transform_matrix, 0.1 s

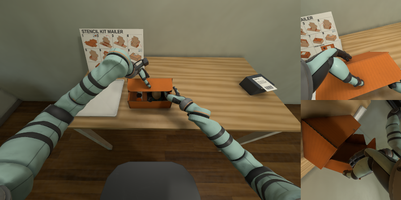R 524 -110 917, 100 -3 -9, 3 100 4, 20, tips 13 23 105, 18 56 105, 4 55 105. L 526 10 969, -9 -56 -82, -97 -13 19, 72, tips 12 3 104, 17 -81 106, 4 -82 106. Base. Head 0 46. Camera 150 0 1336, 58 0 -82, 0 -100 0
right matrix: -0.093 0.030 0.995 0.524 0.038 0.999 -0.026 -0.110 -0.995 0.035 -0.094 0.917; gripper: 0.020; thumb: 0.013 0.023 0.105; index: 0.018 0.056 0.105; middle: 0.004 0.055 0.105
left matrix: 0.216 -0.972 -0.088 0.526 -0.816 -0.131 -0.563 0.010 0.536 0.193 -0.822 0.969; gripper: 0.072; thumb: 0.012 0.003 0.104; index: 0.017 -0.081 0.106; middle: 0.004 -0.082 0.106
base: 0.000 0.000 0.000
head: -0.001 0.803

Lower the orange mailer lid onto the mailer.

right matrix: -0.138 0.031 0.990 0.490 0.038 0.999 -0.026 -0.120 -0.990 0.034 -0.139 0.917; gripper: 0.019; index: 0.018 0.055 0.105; middle: 0.004 0.055 0.106
left matrix: 0.217 -0.972 -0.089 0.526 -0.816 -0.131 -0.563 0.010 0.536 0.194 -0.821 0.969; thumb: 0.012 0.003 0.105
